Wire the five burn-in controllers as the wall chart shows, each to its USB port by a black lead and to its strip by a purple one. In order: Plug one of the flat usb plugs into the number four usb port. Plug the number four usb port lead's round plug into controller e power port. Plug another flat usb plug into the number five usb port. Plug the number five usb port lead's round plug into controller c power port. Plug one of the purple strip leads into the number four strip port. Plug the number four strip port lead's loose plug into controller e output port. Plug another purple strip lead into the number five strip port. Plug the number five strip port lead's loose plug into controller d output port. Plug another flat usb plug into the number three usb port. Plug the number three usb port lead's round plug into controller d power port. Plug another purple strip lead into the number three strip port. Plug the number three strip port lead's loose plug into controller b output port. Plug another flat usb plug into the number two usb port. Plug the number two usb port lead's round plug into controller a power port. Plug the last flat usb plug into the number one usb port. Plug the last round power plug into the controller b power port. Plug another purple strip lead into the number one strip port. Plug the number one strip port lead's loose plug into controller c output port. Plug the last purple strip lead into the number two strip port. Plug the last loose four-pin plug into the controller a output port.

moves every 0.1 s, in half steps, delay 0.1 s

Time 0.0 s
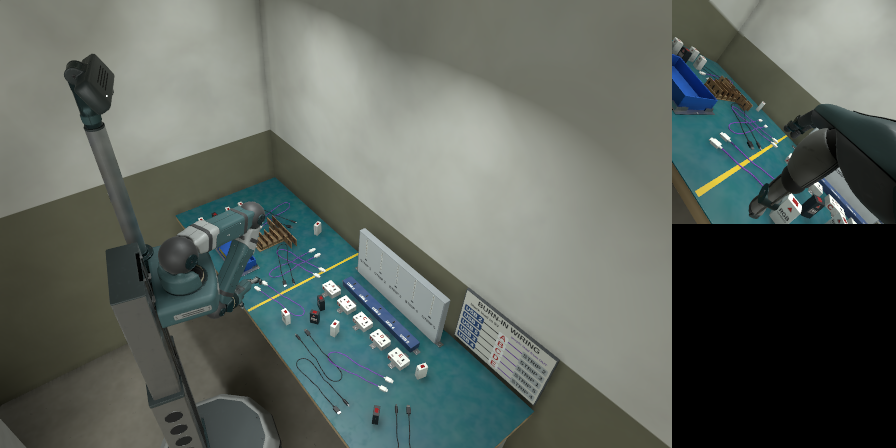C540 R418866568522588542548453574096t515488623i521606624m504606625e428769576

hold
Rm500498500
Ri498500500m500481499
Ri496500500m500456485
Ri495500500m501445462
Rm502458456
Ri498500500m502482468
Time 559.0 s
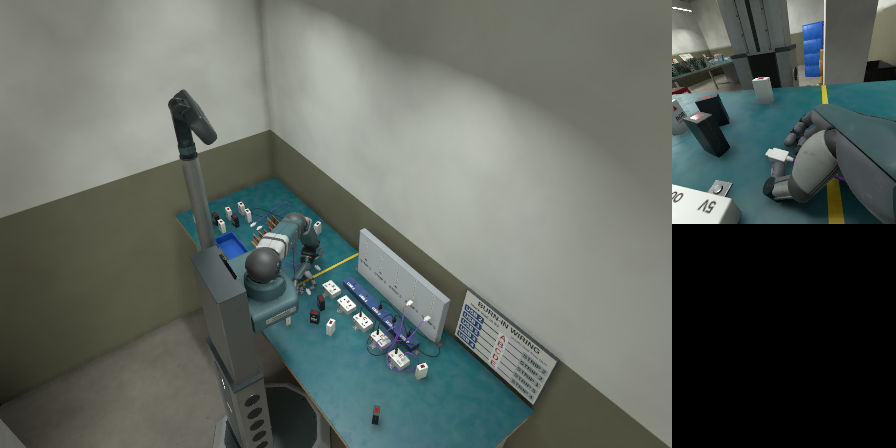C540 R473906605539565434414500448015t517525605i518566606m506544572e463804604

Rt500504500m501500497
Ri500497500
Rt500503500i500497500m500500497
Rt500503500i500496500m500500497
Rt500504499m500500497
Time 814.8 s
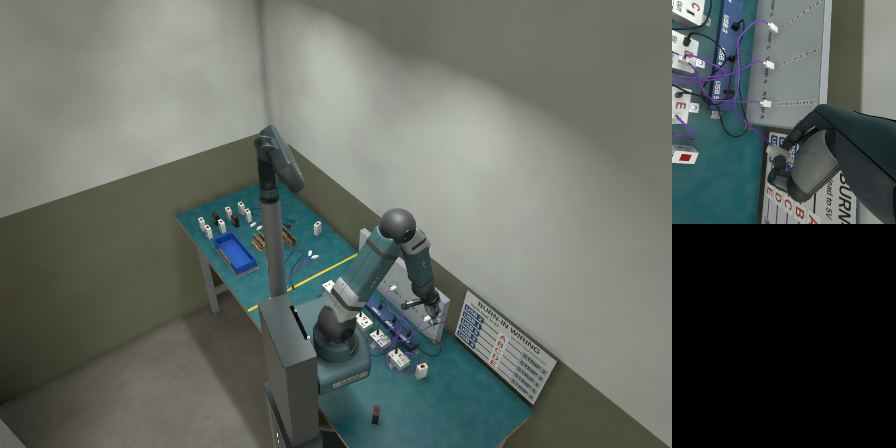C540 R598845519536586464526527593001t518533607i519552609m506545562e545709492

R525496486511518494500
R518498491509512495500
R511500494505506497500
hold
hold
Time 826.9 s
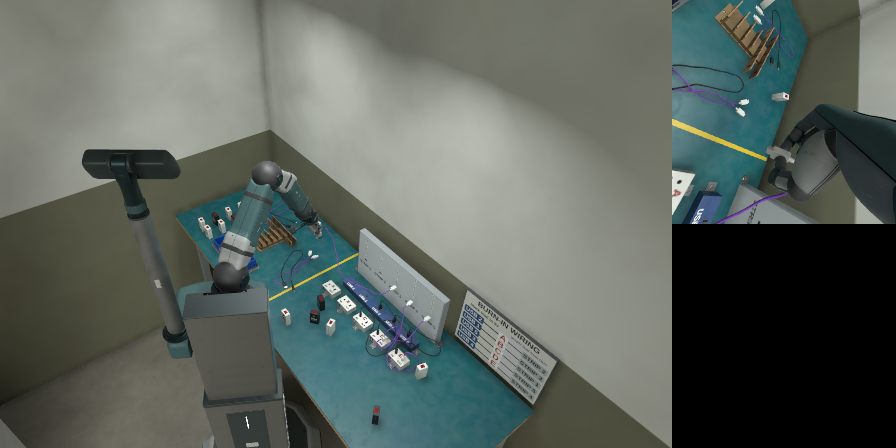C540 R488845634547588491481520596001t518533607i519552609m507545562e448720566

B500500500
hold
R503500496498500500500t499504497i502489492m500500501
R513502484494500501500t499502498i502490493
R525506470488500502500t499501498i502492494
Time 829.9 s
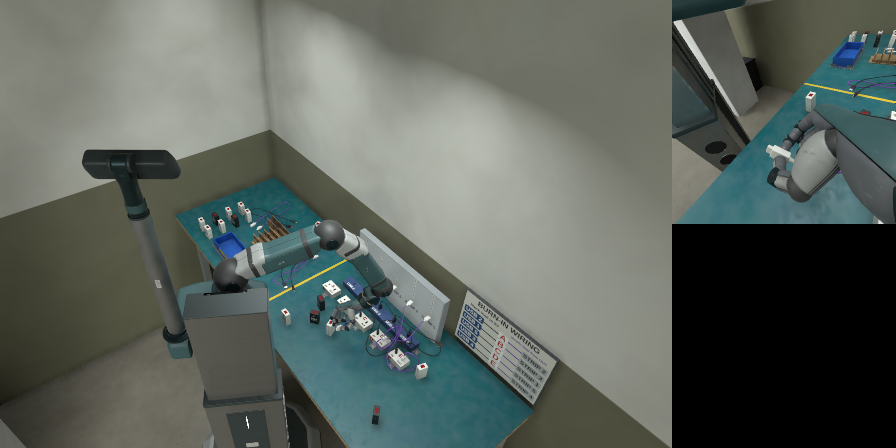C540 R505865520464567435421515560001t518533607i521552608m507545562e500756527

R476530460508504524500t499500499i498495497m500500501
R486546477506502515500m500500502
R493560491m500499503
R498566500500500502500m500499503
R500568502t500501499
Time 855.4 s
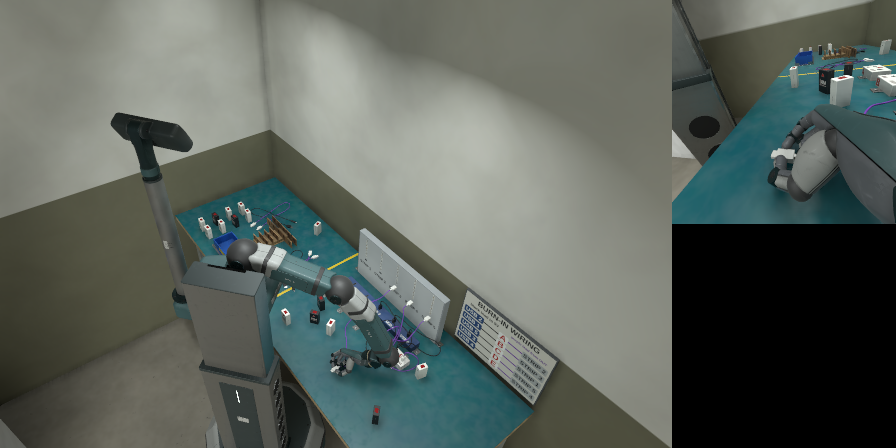C540 R503903505433564463452500588004t518534607i518561608m506545562e506799513

R500514500t500503498i500497498
R500508500t500504498i500497499m500500502
hold
Rt500505498i501496499m500500501
Ri501495498
Rt500505498
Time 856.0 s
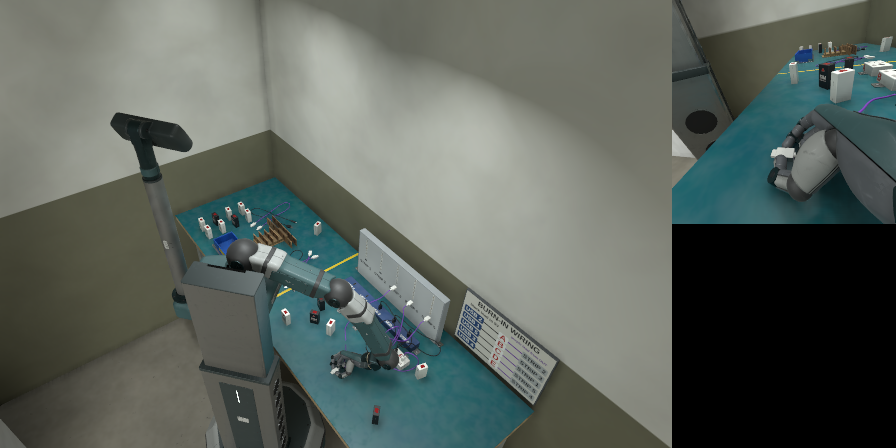C540 R503906504433565463452500588004t518534606i518561608m506545563e506801513

hold
Rt499500499i500500499m500500502
Rt499494500i499505500m500499508
Rt499491501i499507500m500499510
Rt499491502i499507500m500500510
R497504504t499496500i499506500m500501507
Ri500502500
Rm499501505
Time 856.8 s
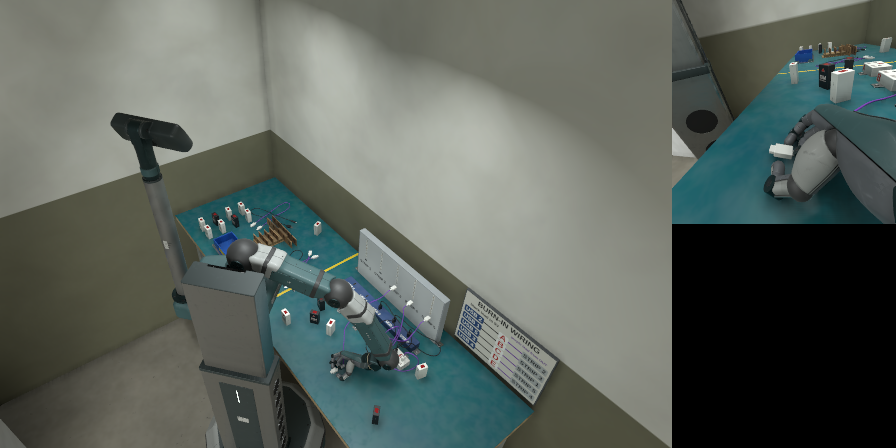C540 R503905504433565463452500588016t517525607i517570607m507543572e506801513

hold
Ri500499500m500501503
R497502506
R497498506m500502503
R497488504
R497476504
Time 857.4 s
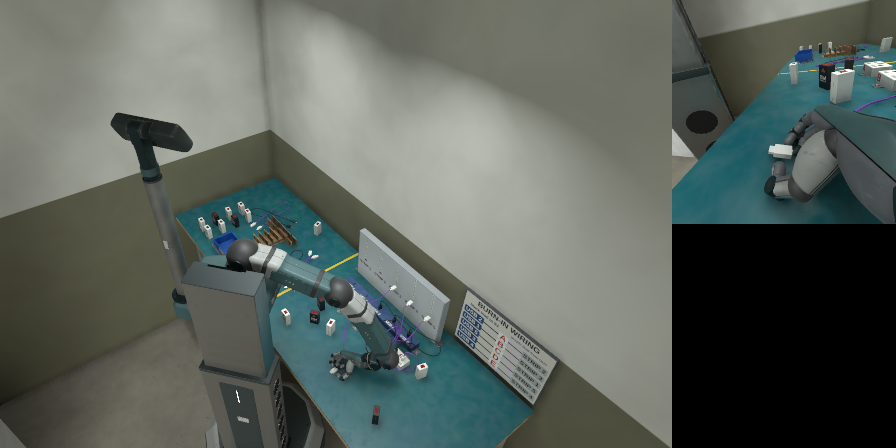C540 R503904504433565463452500588016t517525606i517569607m506544575e506799513

R504472503
R512480504500498502500m500500499
R523486508500496502500m500499499
R534486514500494500500
R538486514500492500500
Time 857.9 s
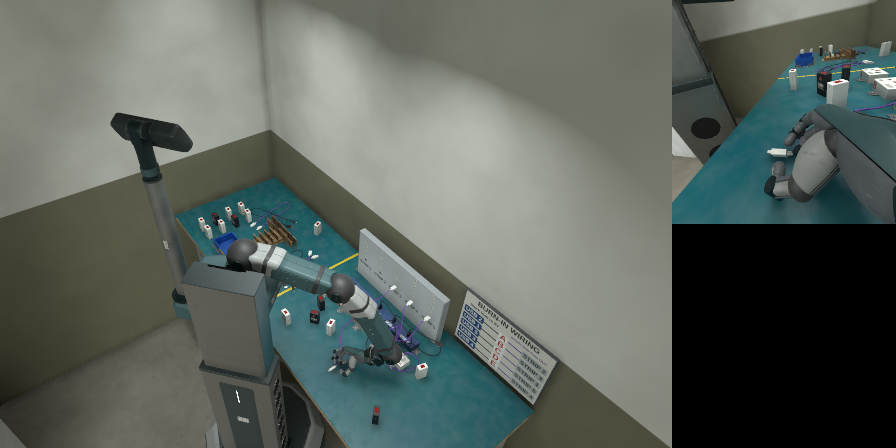C540 R507899506434564461449500586016t517525606i517569607m506544575e507796515

R531488511500494500500
R519492507
R508496503500498500500
hold
R500500500
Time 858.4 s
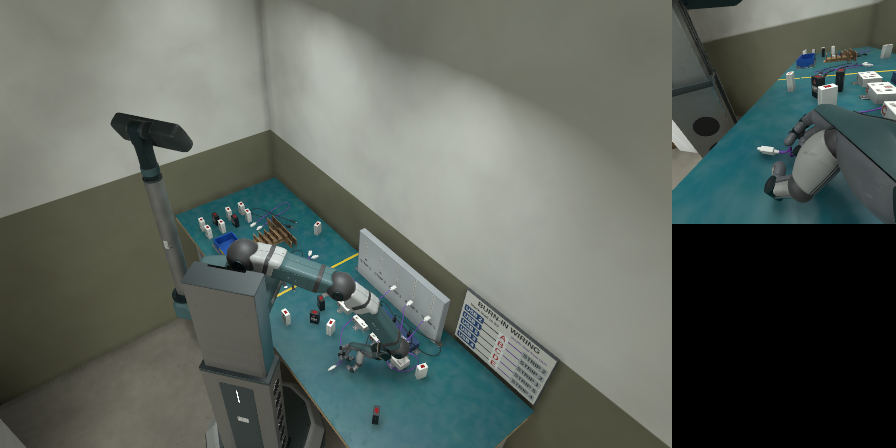C540 R512897508435564459447500585016t517525606i517569607m506543575e508798518

hold
R494502499
R482504497500502500500
R470504495500504500500
R462504496500504500500
R458506497500504500500
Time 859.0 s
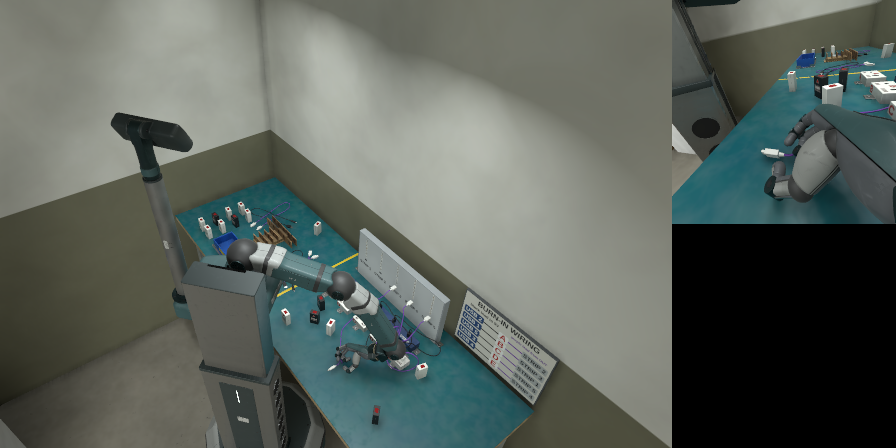C540 R506898507434564460448500586016t517525606i517569607m506543575e508794516

R460506497500504500500
R466510496500504500500
R480514497
R492518497500502500500
R499518496
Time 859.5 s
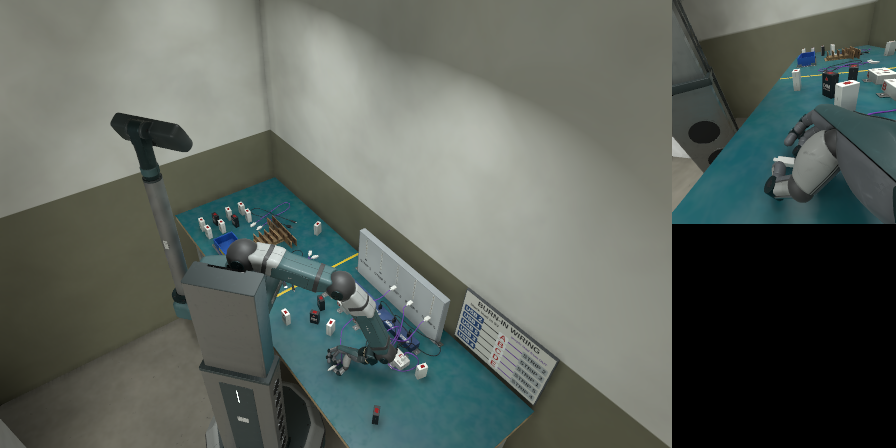C540 R499901506433564462451500587016t517525606i517569607m506543575e507793514

R503516494500502500500
R508508489500502500500
R508504487500504500500
R509504485500504500500
R509502485500504500500
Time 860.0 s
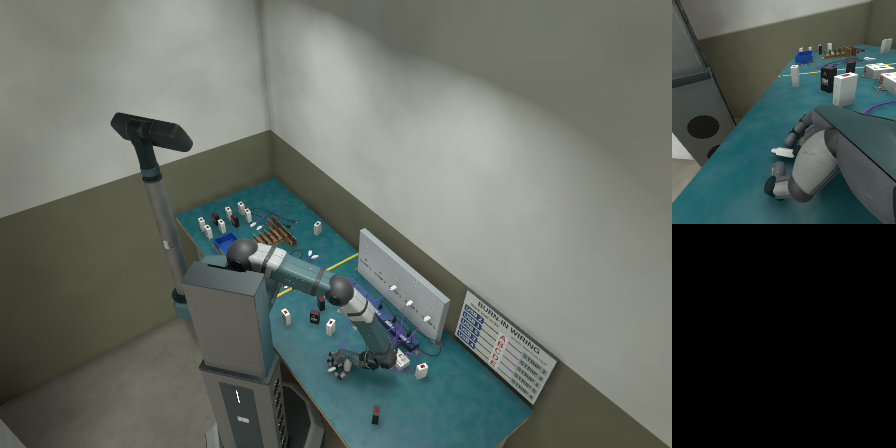C540 R501904504432564464453500588016t517525606i517569607m506543574e506798512

R508502487
R506502491500502500500
R505502493500502500500
R507502493498502500500
R507502493
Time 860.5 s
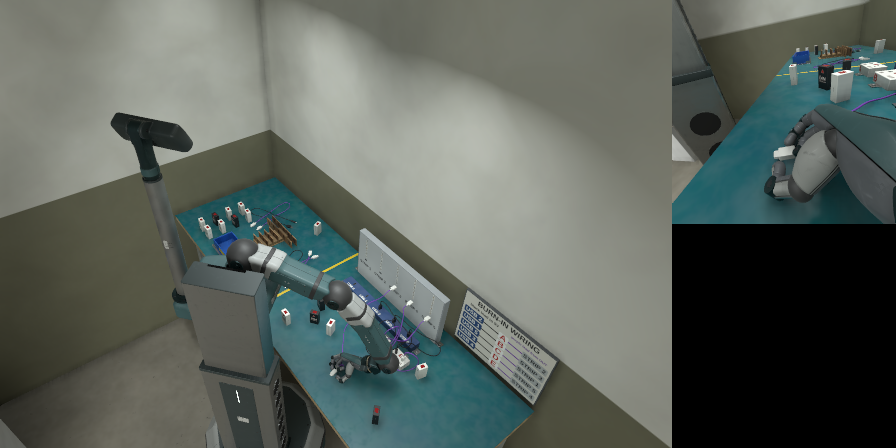C540 R503904501431564466455500590016t517525606i517569607m506543574e505800510

R505502495500502500500
hold
hold
Ri500499500
hold
Rt501505500i499500500
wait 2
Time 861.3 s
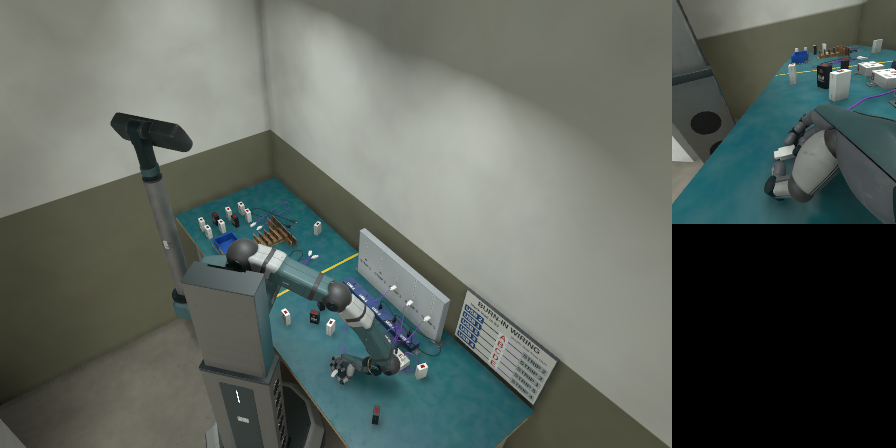C540 R503904500431564466456500590014t517527606i517569607m506543575e504801509

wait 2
Rt500498500
Ri501497499m500500499
Rt500501499i501495499m500500497
Rt500504498i501494498
R500502500t500505498i500495498m500500497
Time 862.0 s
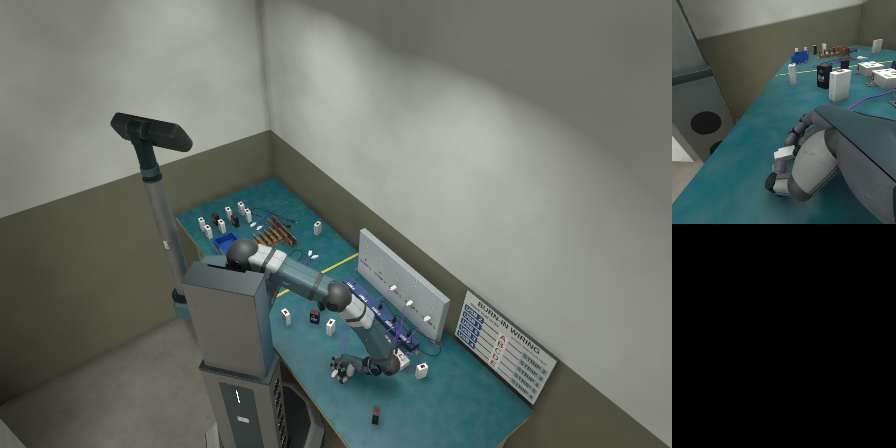C540 R503904500431564466456500590011t518529606i518566607m506543573e504801509

Ri500496499m500500497
Rm500500497
Rt500502500i500498500m500500497
Rt500503499i500497499m500500497
R500502500t501504499i501496499m500500497
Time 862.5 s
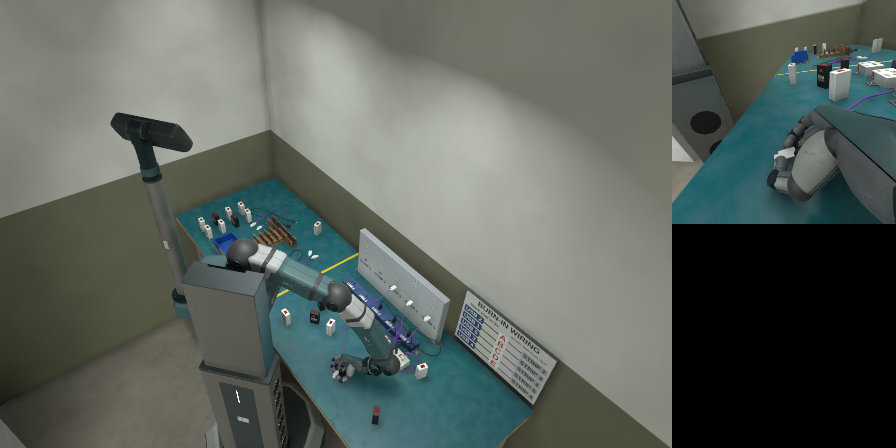C540 R503904500431564466456500590007t517532605i518564606m506544568e504801509

R500506500m501500497
R500508500m501500497
R500510500t500504499i500496499
R500510500t500505499i500496499m500501498
R500510500
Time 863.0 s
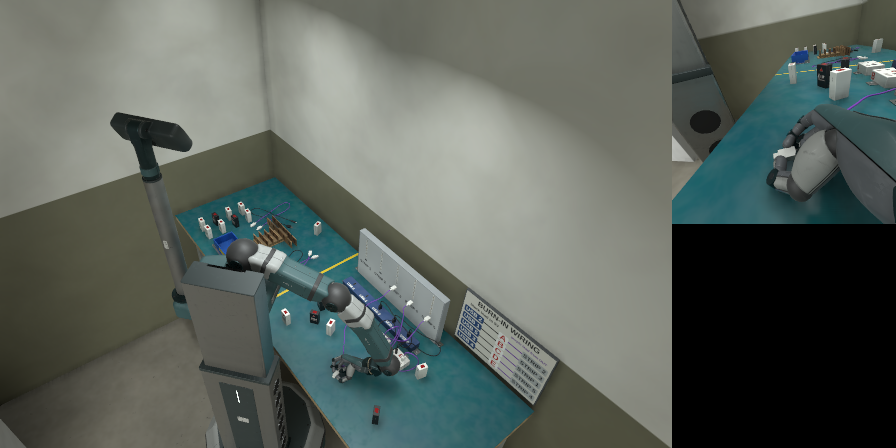C540 R503905500431565466456500590007t518532606i518563606m507545564e504802510

R500508500
R500504500
R500500500
hold
hold
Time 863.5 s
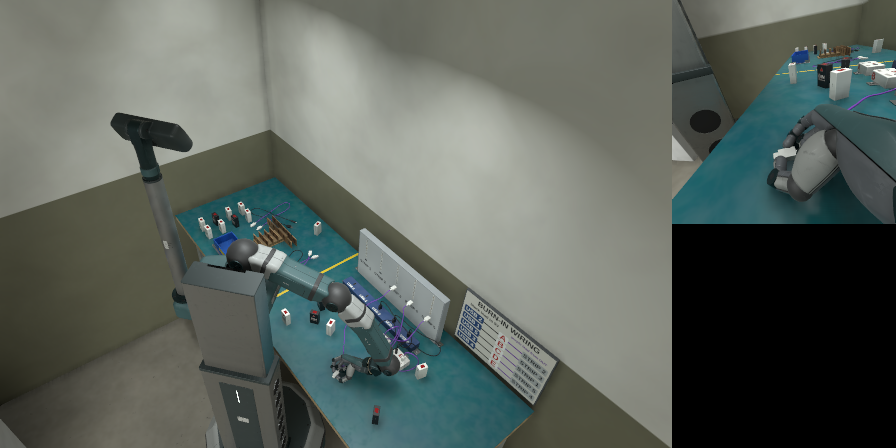C540 R503905500431565466456500590007t518533606i518563607m506545563e504802510

R500494500
R500486500t501512494i502489496m500499501
R500478500t502519489i503482491
R500476500t502516491i503485492
R500476500t501513494i501488494m500501499
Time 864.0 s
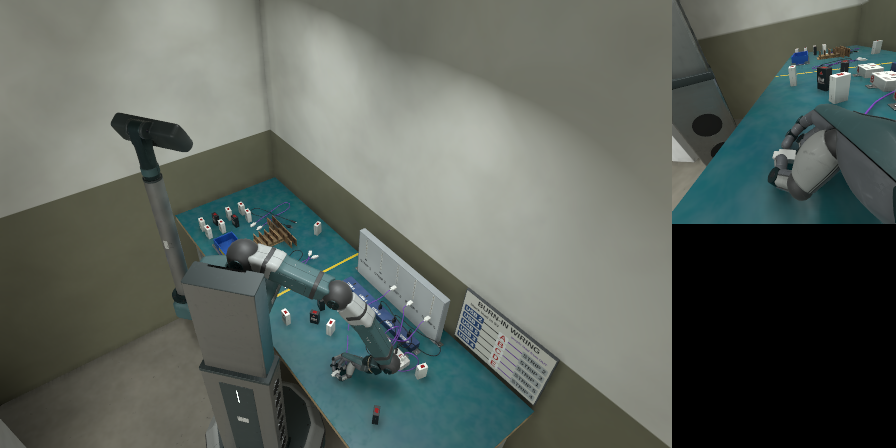C540 R503901500431564466456500590003t518535606i521561607m507544564e505797509

R500482500t501512494i499489494
R500490500
hold
hold
hold
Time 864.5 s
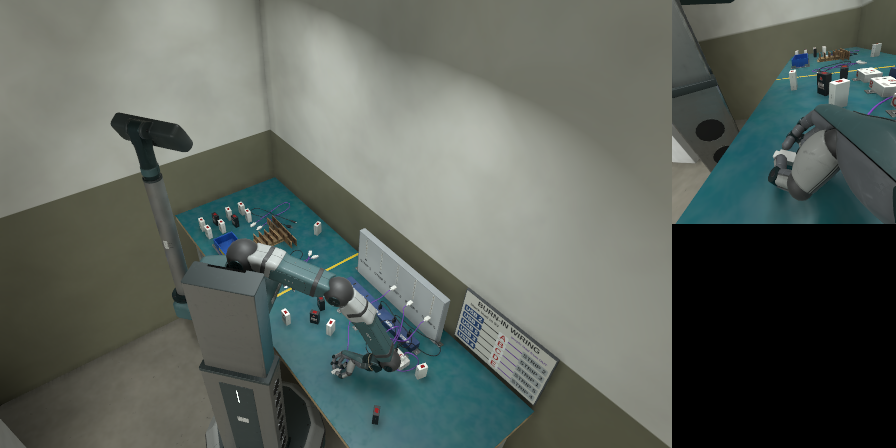C540 R503899500431564466456500590004t518535607i518561607m507545563e506795509

hold
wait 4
R500506500t500510493i502490495
R500512500t500508495i502493496
R500518500t499506496i501494497
R498522500t500504497i501496498
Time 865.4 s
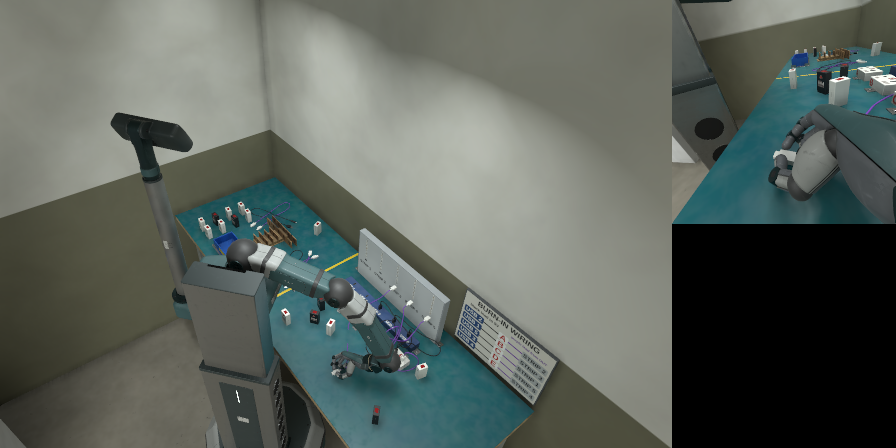C540 R503901500431564466456500590004t517535606i519561607m507545563e505797509

R498524502i500497498
R500524502t500503498
R502518500t500502499i500498499
R500512500m500500501
hold
